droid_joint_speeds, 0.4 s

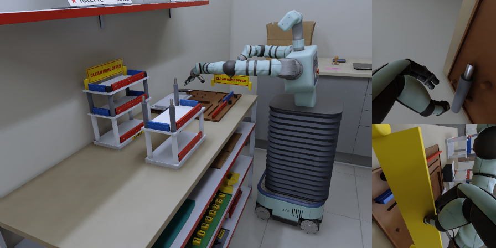R joints 89 42 -62 119 79 -72 15, 466 52 1020, 58 3 -82, -5 100 0, 0, tips 13 34 104, 18 44 105, 2 45 105. L joints 95 34 -86 46 100 -28 -45, 785 108 956, 68 23 -70, -32 95 0, 34, tips 12 -16 104, 17 -63 105, 4 -63 105. Torso joints 211. Base. Camera -177 1835 1507, 45 -80 -40, -88 -48 -5

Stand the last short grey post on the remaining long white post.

[0.00, 0.00, 0.00, 0.00, 0.00, 0.00, 0.00, 1.00, 0.000, 0.000, 0.000, 0.000, 0.000, 0.000, 0.000, 0.000, 0.000, -0.05, -0.07, 0.06, -0.10, 0.04, 0.00, -0.13, 0.57, 0.000, 0.000, 0.000, 0.000, 0.000, 0.000, 0.000, 0.000, 0.000, 0.000, 0.000, 0.000, 0.000]
